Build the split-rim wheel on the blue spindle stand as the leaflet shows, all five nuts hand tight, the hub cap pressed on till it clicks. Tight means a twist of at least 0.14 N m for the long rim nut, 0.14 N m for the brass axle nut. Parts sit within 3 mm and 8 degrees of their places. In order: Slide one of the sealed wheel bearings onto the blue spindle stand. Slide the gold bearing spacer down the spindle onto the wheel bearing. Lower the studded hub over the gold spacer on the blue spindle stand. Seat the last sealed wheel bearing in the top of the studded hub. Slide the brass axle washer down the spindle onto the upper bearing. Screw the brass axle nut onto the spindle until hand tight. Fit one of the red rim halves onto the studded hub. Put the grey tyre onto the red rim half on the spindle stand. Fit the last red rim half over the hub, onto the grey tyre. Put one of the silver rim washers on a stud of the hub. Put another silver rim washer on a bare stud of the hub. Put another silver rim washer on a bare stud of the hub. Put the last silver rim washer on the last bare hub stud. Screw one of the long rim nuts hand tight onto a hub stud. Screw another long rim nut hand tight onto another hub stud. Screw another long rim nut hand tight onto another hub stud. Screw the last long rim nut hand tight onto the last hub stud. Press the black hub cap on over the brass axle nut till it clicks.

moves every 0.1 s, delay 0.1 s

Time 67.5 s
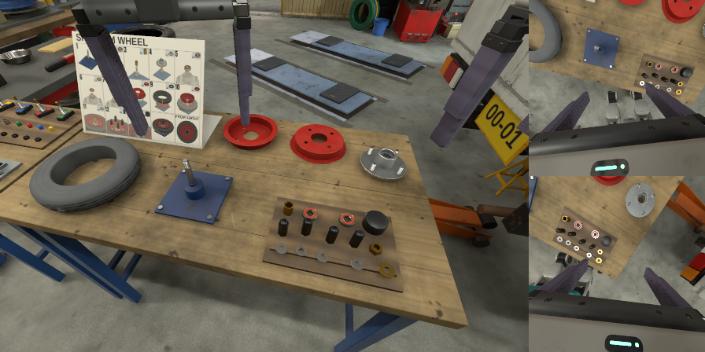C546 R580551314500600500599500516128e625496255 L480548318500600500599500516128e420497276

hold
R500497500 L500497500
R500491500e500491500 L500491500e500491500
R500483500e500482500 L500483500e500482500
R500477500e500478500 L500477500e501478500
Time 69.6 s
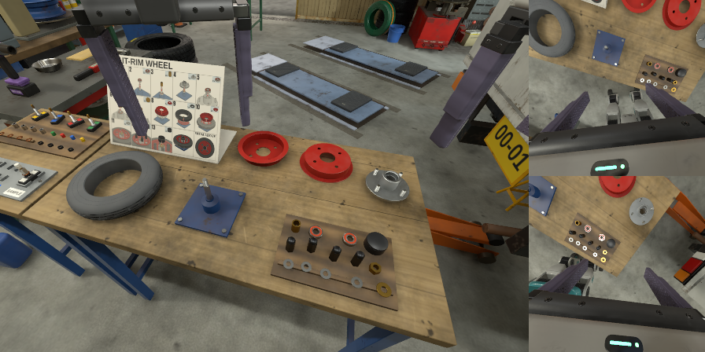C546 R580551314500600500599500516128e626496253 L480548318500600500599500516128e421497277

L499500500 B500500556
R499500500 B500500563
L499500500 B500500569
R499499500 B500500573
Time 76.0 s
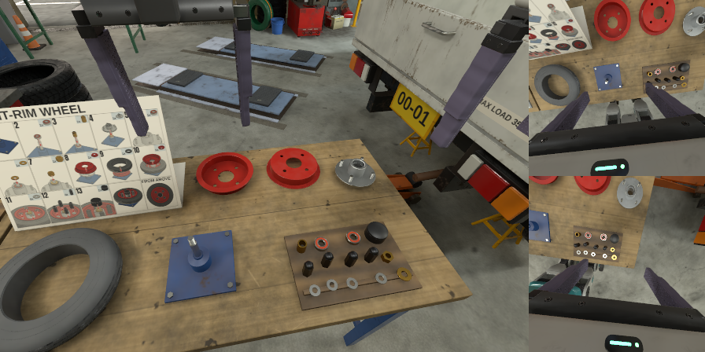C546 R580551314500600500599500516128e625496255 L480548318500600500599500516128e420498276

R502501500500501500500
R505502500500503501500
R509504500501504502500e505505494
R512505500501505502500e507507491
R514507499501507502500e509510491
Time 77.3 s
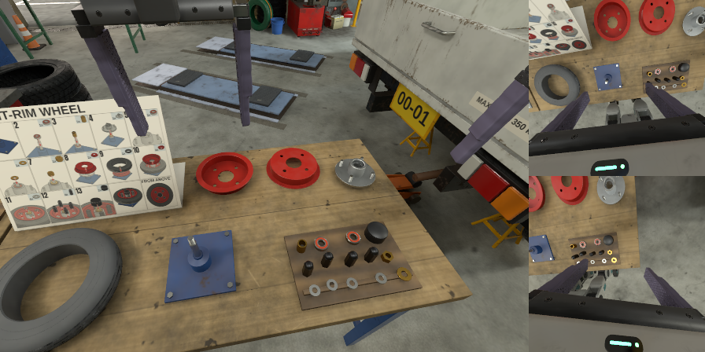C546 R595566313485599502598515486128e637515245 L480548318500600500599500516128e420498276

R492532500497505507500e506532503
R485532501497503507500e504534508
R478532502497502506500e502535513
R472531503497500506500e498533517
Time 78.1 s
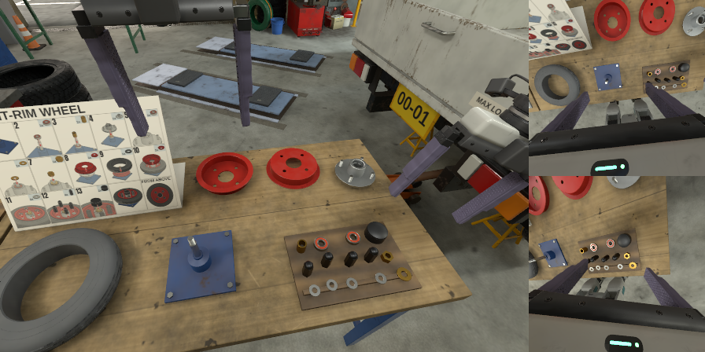C546 R577592315467594494592531479128e638542255 L480549318500600500599500516128e420497276

R459516502500492499500e485513531
R461514501501492498500e484507530
R462512500502491497500e483502530
R466510500502491496500e482497530
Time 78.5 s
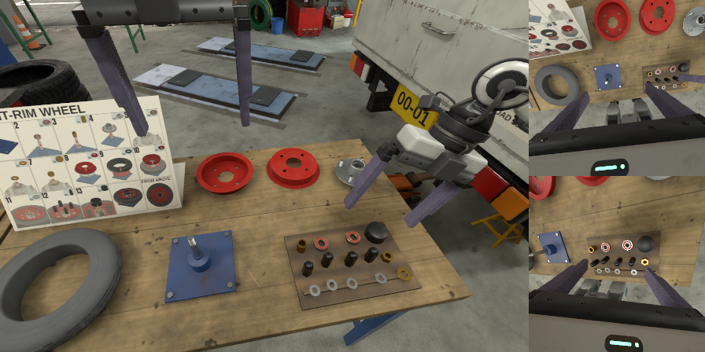C546 R559600315469594489595530489128e631549269 L480549318500600500599500516128e420497276

R471508500503491494500e482494528
R475506500504491493500e480491527
R479505500504492493500e481489524
R484505500504493493500e483488520
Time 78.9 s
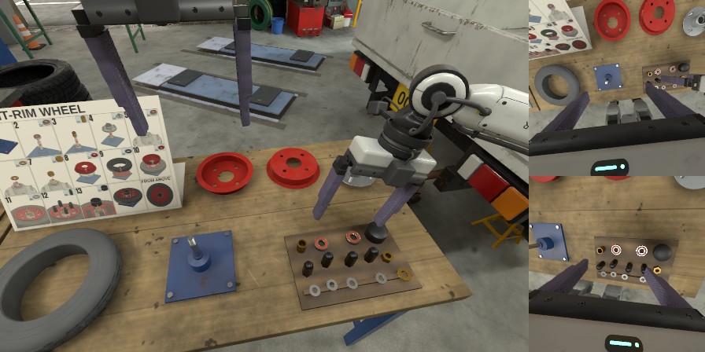C546 R546604315479597489598521504128e623546283 L480549318500600500599500516128e420497276

R488504501505494493500e486486516
R492503502505494494500e486484514
R494502502504495494500e487487512
R496501502504496494500e489489510
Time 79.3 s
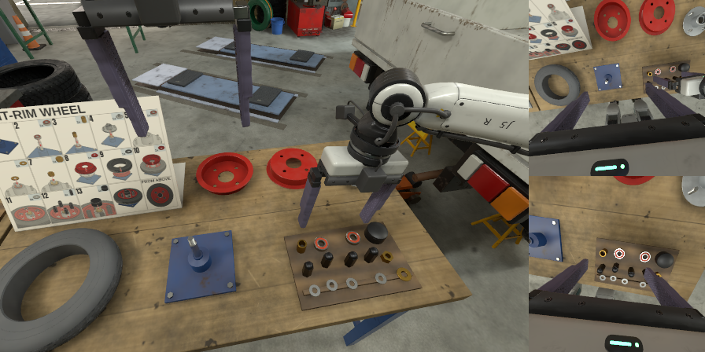C546 R540606316491599494598510515128e615540291 L480549318500600500599500516128e420497276

R498501502503497495500e491489507 Le499498499
R499501502502498497500
R500501502502499498500
Re497495502
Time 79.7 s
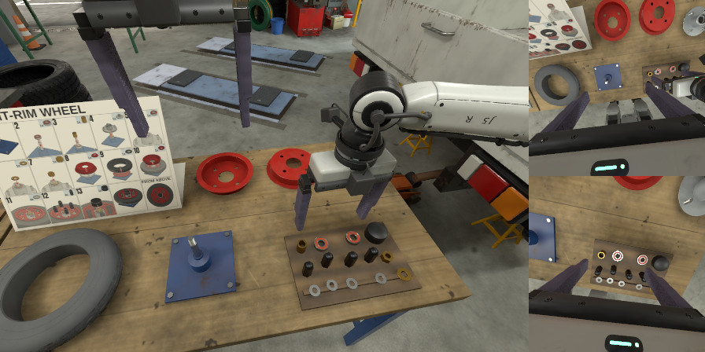C546 R539607317499600499598502520128e611536294 L480549318500600500599500516128e420497275

R500500500500499499500
hold
R500500500500500500500
hold
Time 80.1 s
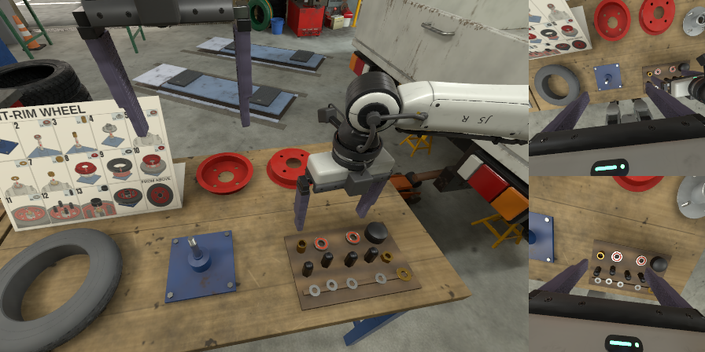C546 R539607317500600500598500521128e610535295 L480549318500600500599500516128e420497275

L498501499500500500460
L491505495500500500460
L483510491500500500460
L475515487
L469520484500500500460
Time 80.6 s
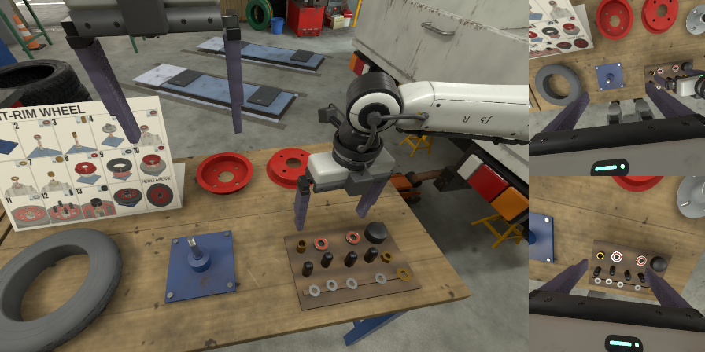C546 R539607317500600500598500521128e610536295 L476551316500600501599500516124e415498274

L462524480499500500460
L456527477499500500460
L454528475499500500460
R499503500500500500460 L454528475499500500468e460519467
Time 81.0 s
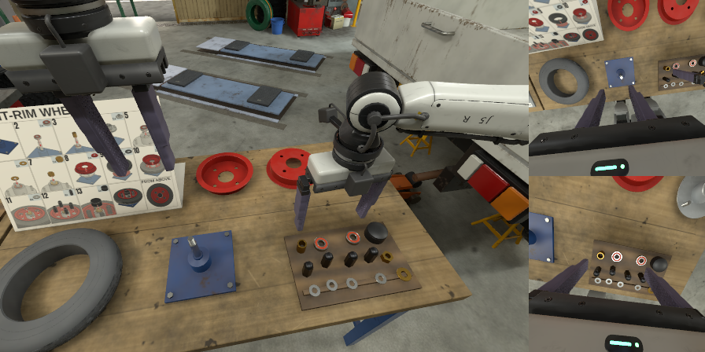C546 R539607317500600500598500521128e610536295 L460561307500600501599500516044e397505266

R500514500500500500460 L454528475
R500526500500500500460 L454528476
R500537500500500500460e498513501 L454529476
R500543500500500500460e496515502 L454529475
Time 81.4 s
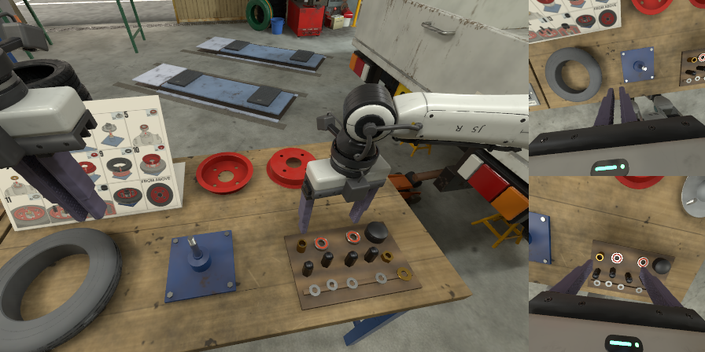C546 R539613317500600500598500521096e610538295 L439574297501600501599499516012e380515250

R500541500501500500472e495517502 L454528475
R500535500e497515501 L455527476
R501526500 L458525478
R501517500500500500474 L463523480
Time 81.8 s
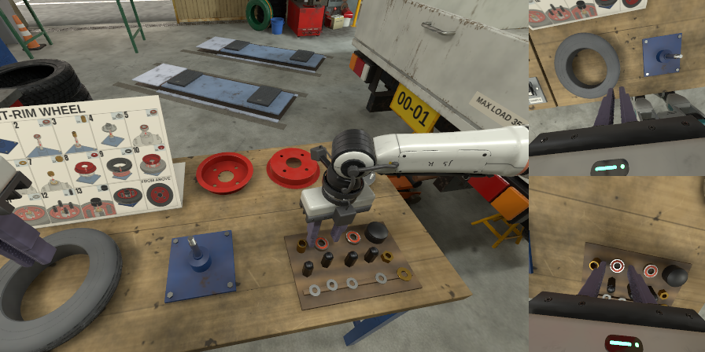C546 R539630317500600500598500521049e608545296 L419586286501600500599499516012e369527229

R500508501 L471518484
R500504501 L479513489
R500504500 L489507495
hold
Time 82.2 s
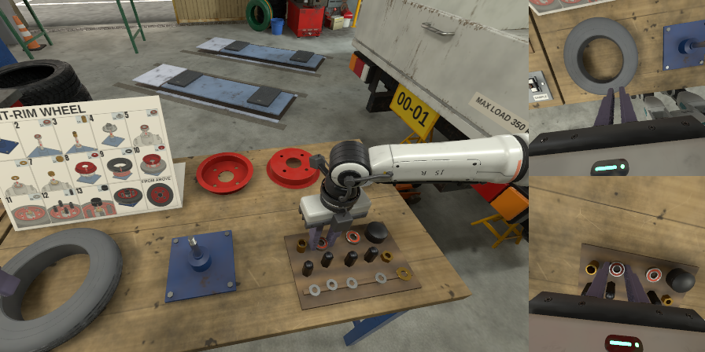C546 R539634317500600500598500521033e608547297 L406595279501600500599499516012e367534214

L500500501
L500500501
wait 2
L500500501
L500500502
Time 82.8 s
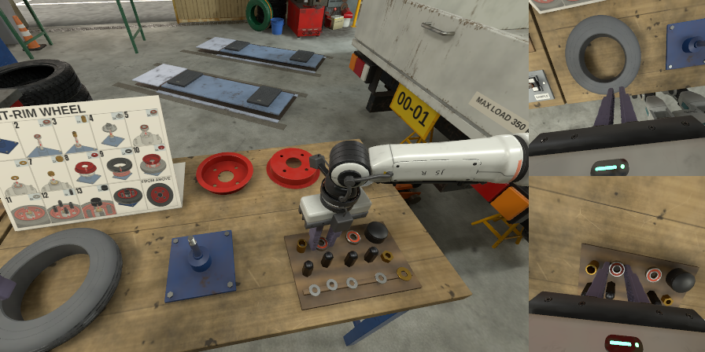C546 R539634317500600500598500521033e608547296 L405595278500600500599500516012e367534214

hold
hold
R500502500
R500493500
R499481500
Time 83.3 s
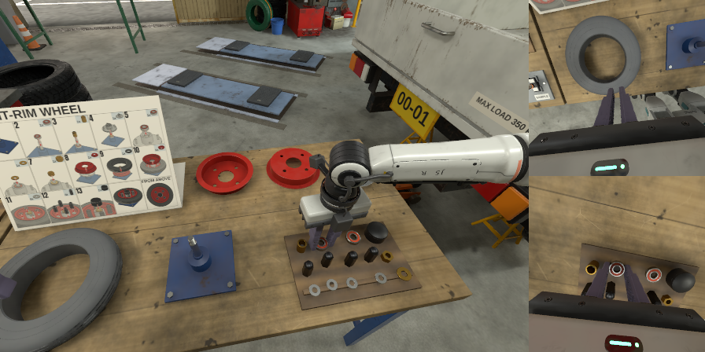C546 R539634317500600500598500521033e608547296 L405595279500600500599500516012e367534214

R496466500
R489459498
R472462496
R455468492
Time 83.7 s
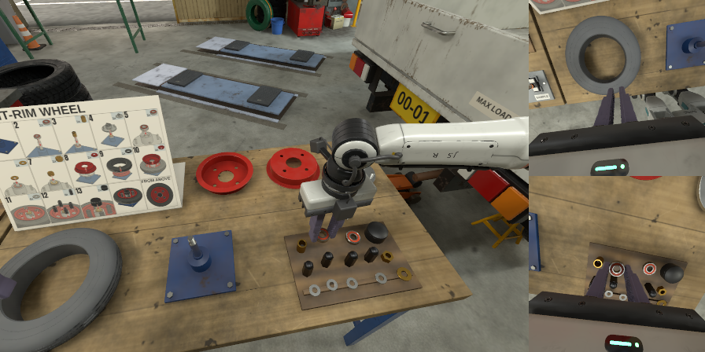C546 R536621317500600500598500521033e608542297 L405595279500600500599500516012e367534214

R445472491e452486524 Le500500500
R442475491e449485521
R442477491
R441478490
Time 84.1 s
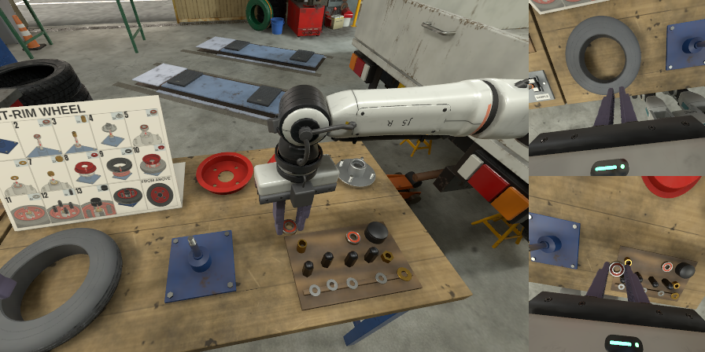C546 R514608313501600500598499521033e588535307 L405595279500600500599500516012e367534214

R439484490
R439490491
R443495491
R449498492
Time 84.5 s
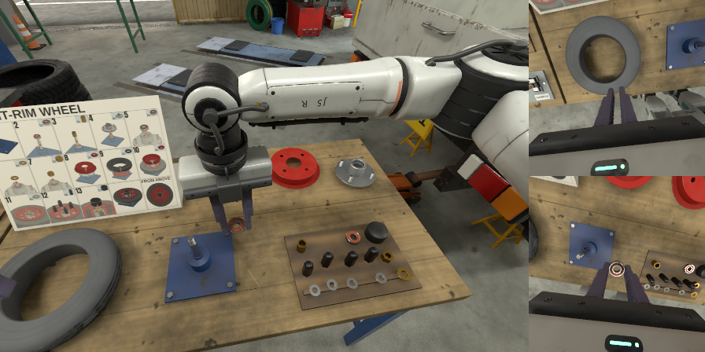C546 R487601309501600499598499521033e562532310 L405595279500600500599500516012e367534214

R458499494
R468500496
R483500498
hold
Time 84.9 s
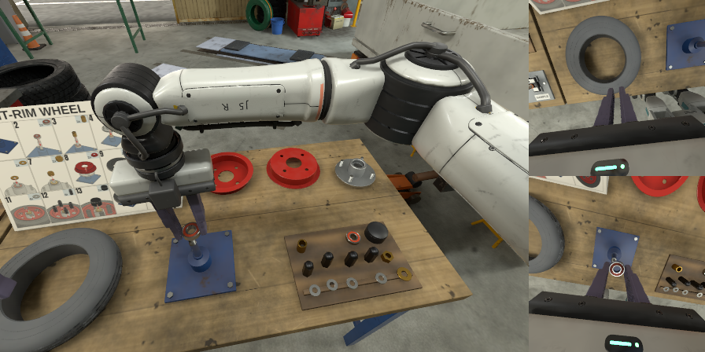C546 R468600306501600499598499521033e543532307 L405595279500600500599500516012e367534214

hold
hold
R501505502
R502510503
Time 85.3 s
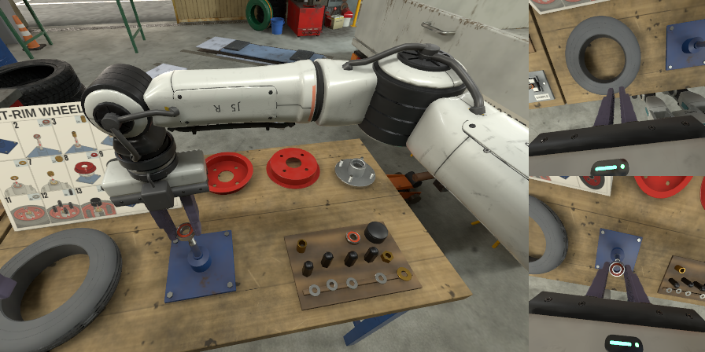C546 R467600306500600500598500521033e542532307 L405595279500600500599500516012e367534214

R501512502
R500512501
R500513500
R500513500
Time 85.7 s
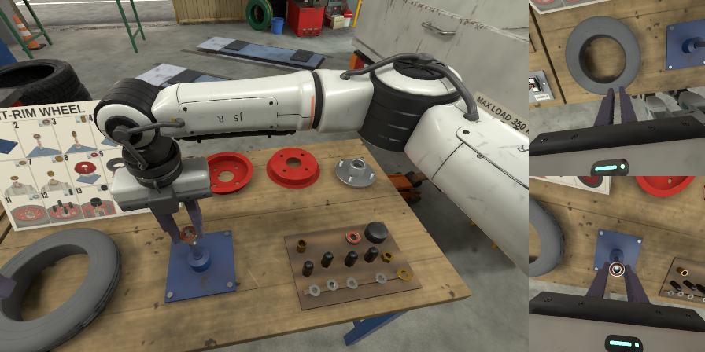C546 R467605307500600500598500521033e542535307 L405595279500600500599500516012e367534214

R500511500
R500509500
R500508500
R500508500
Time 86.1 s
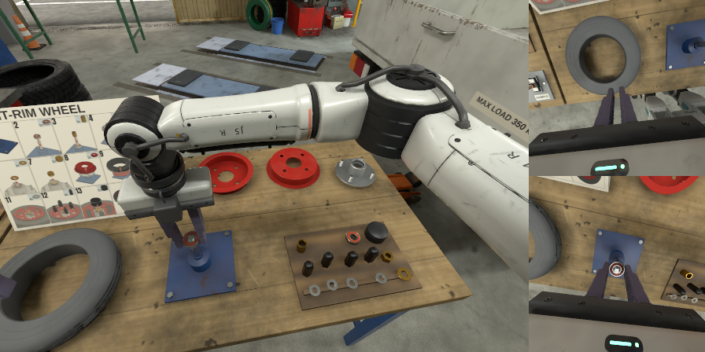C546 R467610307500600500598500521033e542537307 L405595279500600500599500516012e367534214

R500510500
R500512501
R500514501
R501515501
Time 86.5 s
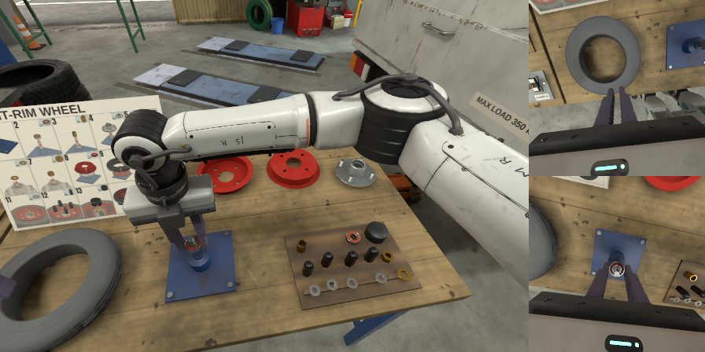C546 R467615307500600500598500521033e542540307 L405595279500600500599500516012e367534214

R501516501
R500514501
R500511501
R500508501
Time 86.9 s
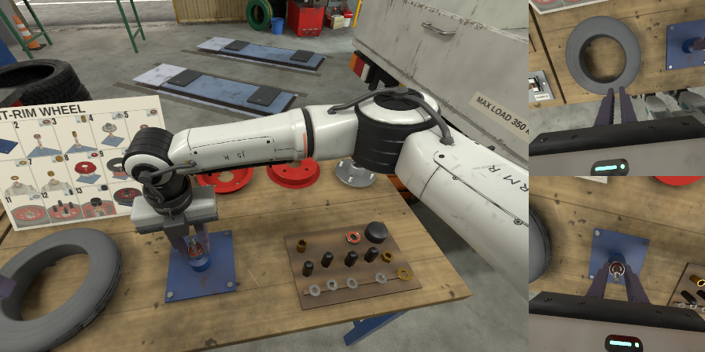C546 R467621307500600500598500521033e542543307 L405595279500600500599500516012e367534214

R500505501
hold
hold
hold
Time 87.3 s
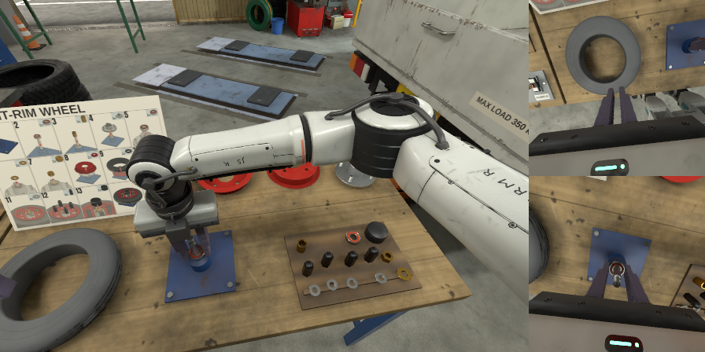C546 R467624307500600500598500521033e541545307 L405595279500600500599500516012e367534214

R500501501501500500510
hold
R500500501500500500500
hold
hold
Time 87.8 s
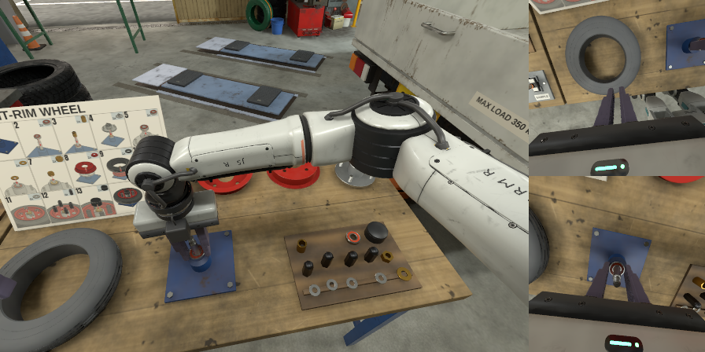C546 R467624307500600500598500521042e541544307 L405595279500600500599500516012e367534214

R500500499
R500495499
R500486500
R500475500
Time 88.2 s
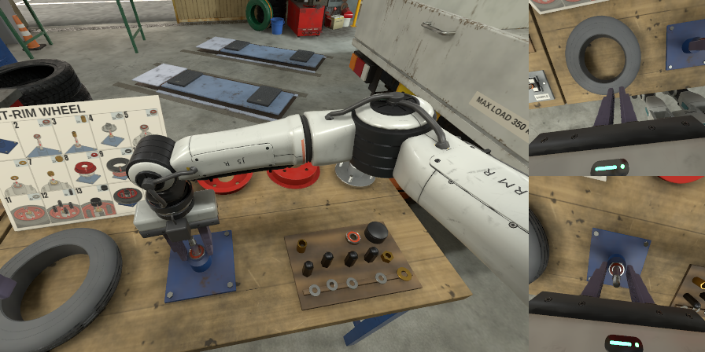C546 R468623307500600500598500521043e542544307 L405595279500600500599500516012e367534214

R500466500
R509462501500500500492
R524465503
R539475506
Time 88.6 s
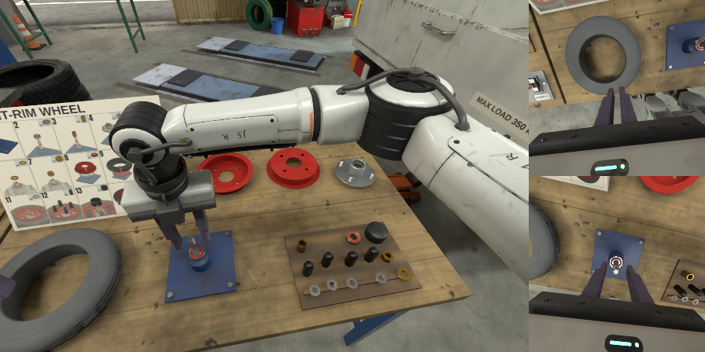C546 R469609307500600500598500521043e544537308 L405595279500600500599500516012e367534214

R551488507
R557500508
R557509508
R555517507
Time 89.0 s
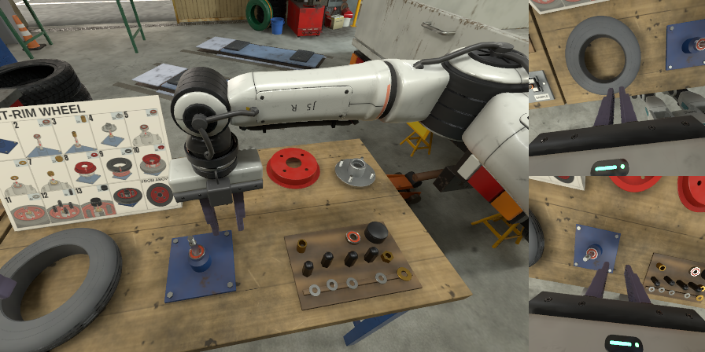C546 R490602310499600501598501521035e565533310 L405595279501600500599500516012e367534214

R553524507
R549527506e545509490
R544526505
R536522505
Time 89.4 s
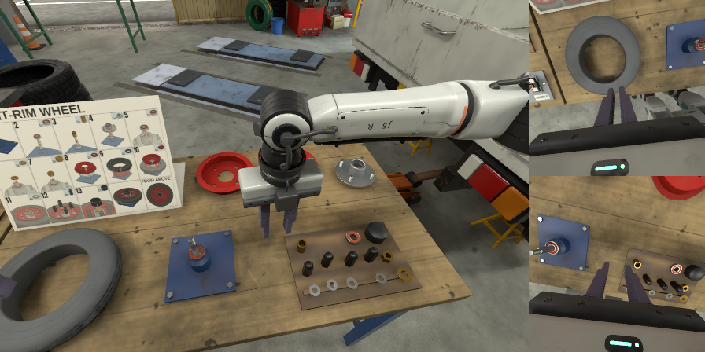C546 R513612313499600500598501521035e588537307 L405595279500600500599500516012e367534214

R528517504
R519511503
R508505501
hold
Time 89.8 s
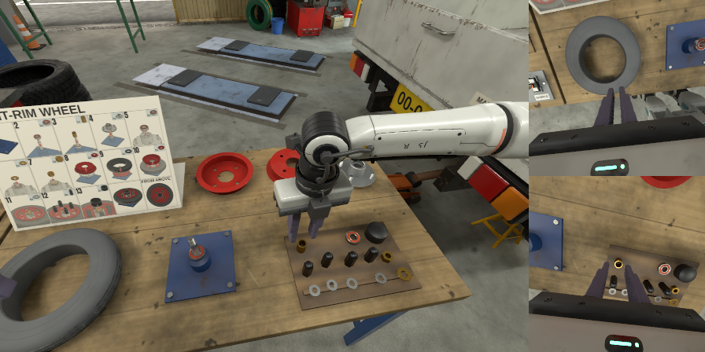C546 R526620315500600500598500521035e599541302 L405595279500600500599500516012e367534214

hold
hold
hold
hold
hold
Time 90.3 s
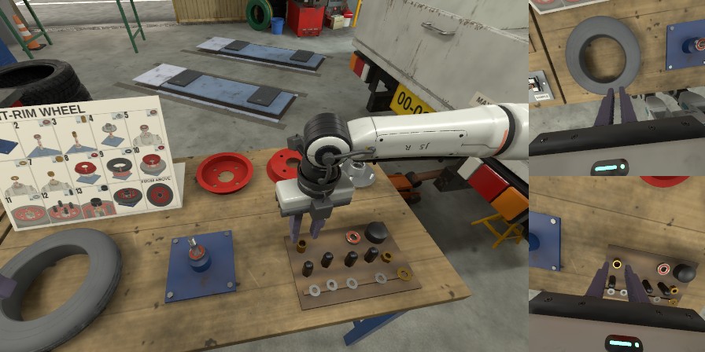C546 R526620315500600500598500521035e599541302 L405595279500600500599500516012e367534214

R500508500
R501517500
R501522499
R500522499
R500517500
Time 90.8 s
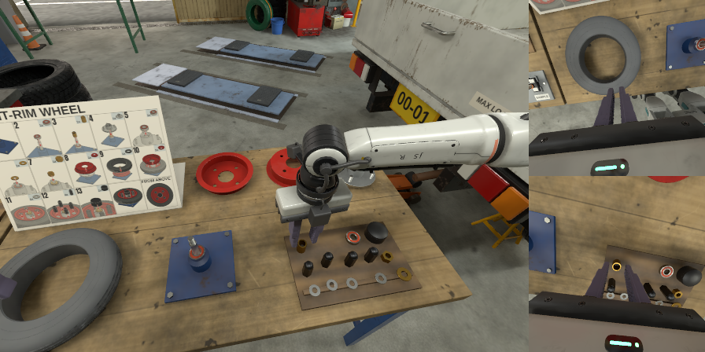C546 R526626314500600500598500521035e599544302 L405595279500600500599500516012e367534214

R500512500
R500506500
hold
hold
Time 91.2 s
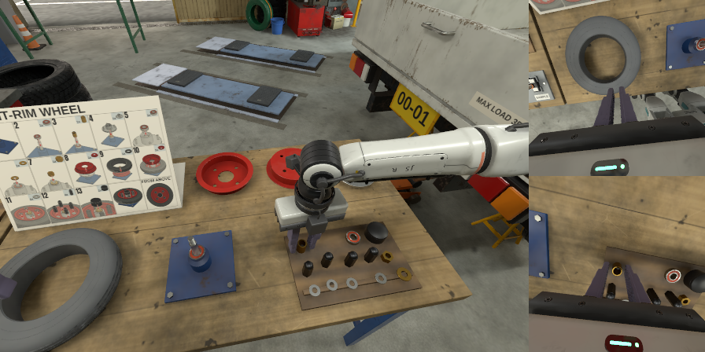C546 R526632314500600500598500521035e598547302 L405595279500600500599500516012e367534214

R500500500500500500474
hold
hold
hold
hold
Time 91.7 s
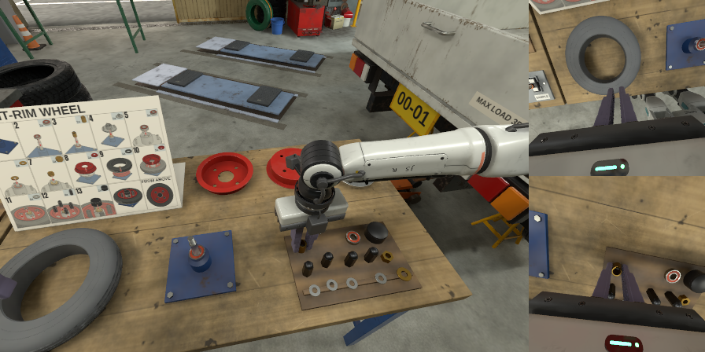C546 R526632315500600500598500521021e598547302 L405595279500600500599500516012e367534214

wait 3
R500489500
R499476500
R496465499
R489458499
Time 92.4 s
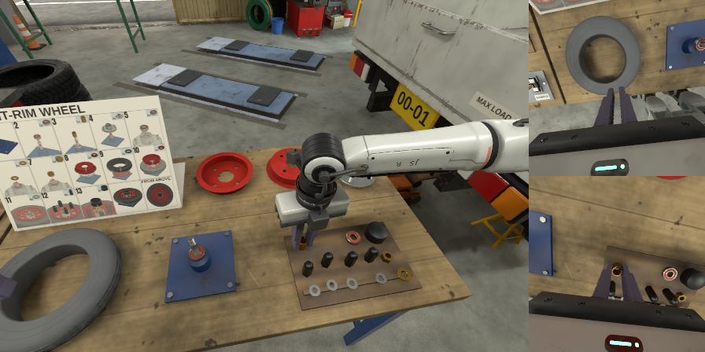C546 R526627314500600500598500521021e599544302 L405595279500600500599500516012e367534214

R472458496
R456461494e460479516 Le500500499
R447465493e449480516
R444468493e446484512
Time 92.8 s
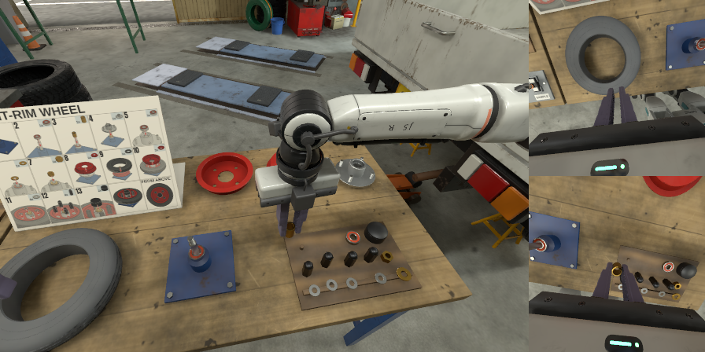C546 R514609313500600500598500521021e589536306 L404595279500600500599500516012e367534214

R441477492e443487507
R439486492
R441492492
R446496493
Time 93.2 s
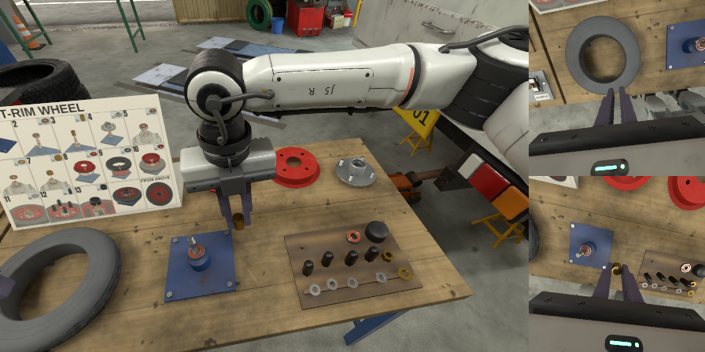C546 R489597310501600500598499521021e563529310 L405594278500600500599500516012e367534214

R456498495
R467499496
R482500498
hold
